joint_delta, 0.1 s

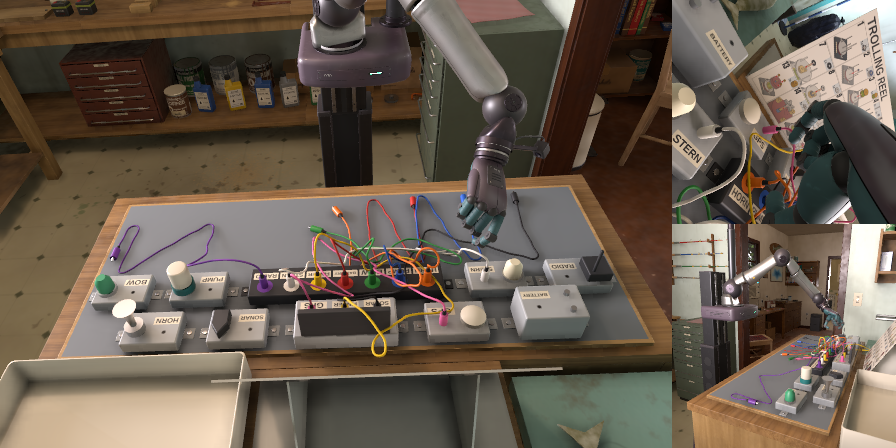R joints -20 58 21 78 93 -52 -102, 647 232 1045, 10 -45 -89, 99 9 6, 34, tips 15 13 109, 15 80 110, 7 43 74, -10 40 66, -21 39 59. Torso joints 862. Base. Camera 1318 32 1708, -73 -5 -68, 0 100 -6

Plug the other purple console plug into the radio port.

R581404499615518532572499t500500500i500500500m500500500r500500500l500500500 B500500500
